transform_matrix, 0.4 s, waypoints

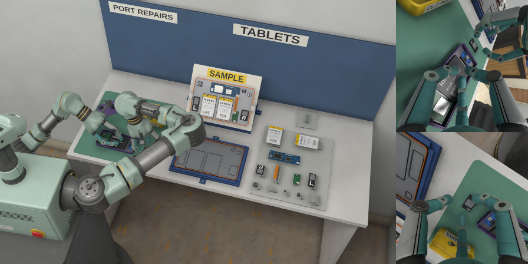R 416 -281 39, -3 -27 -96, 9 96 -27, 44, tips 0 -30 147, 27 15 146, -26 15 147. L 433 -149 27, -17 -79 -59, -14 -57 81, 14, tips 0 15 147, 13 -8 147, -13 -7 147. Base. Camera -597 -644 1499, 60 10 -79, 17 -99 0
right matrix: -0.995 0.091 -0.028 0.416 0.095 0.957 -0.273 -0.281 0.002 -0.275 -0.962 0.039; gripper: 0.044; thumb: 0.000 -0.030 0.147; index: 0.027 0.015 0.146; middle: -0.026 0.015 0.147
left matrix: 0.977 -0.137 -0.166 0.433 -0.215 -0.573 -0.791 -0.149 0.014 0.808 -0.589 0.027; gripper: 0.014; thumb: 0.000 0.015 0.147; index: 0.013 -0.008 0.147; middle: -0.013 -0.007 0.147
base: 0.000 0.000 0.000

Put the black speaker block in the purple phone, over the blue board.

right matrix: -0.995 0.091 -0.028 0.417 0.096 0.958 -0.272 -0.281 0.002 -0.273 -0.962 0.020; gripper: 0.045; index: 0.026 0.015 0.147; middle: -0.026 0.016 0.147
left matrix: 0.977 -0.126 -0.169 0.433 -0.211 -0.588 -0.781 -0.148 -0.001 0.799 -0.601 0.012; gripper: 0.053; index: 0.031 -0.030 0.153; middle: -0.030 -0.034 0.152
